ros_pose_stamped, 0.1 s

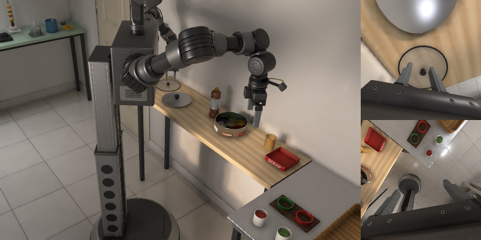R 516 -396 477, 0 0 -100, 0 -100 0, 110. L 191 698 69, 0 0 -100, -100 2 0, 43. Base. Camera 217 -1538 1185, 2 84 -54, 100 0 4
right_pose: {position: {x: 0.5155, y: -0.3960, z: 0.4773}, orientation: {x: 1.000, y: 0.000, z: 0.000, w: 0.000}}
right_gripper: {position: 0.1100}
left_pose: {position: {x: 0.1907, y: 0.6978, z: 0.0687}, orientation: {x: 0.699, y: -0.715, z: 0.000, w: 0.003}}
left_gripper: {position: 0.0425}
base: {forward: 0.0000, left: 0.0000, turn_left: 0.000}

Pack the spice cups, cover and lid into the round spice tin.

right_pose: {position: {x: 0.5158, y: -0.3962, z: 0.4771}, orientation: {x: 1.000, y: 0.000, z: 0.000, w: 0.000}}
left_pose: {position: {x: 0.1795, y: 0.7267, z: 0.0635}, orientation: {x: 0.699, y: -0.715, z: -0.002, w: 0.001}}
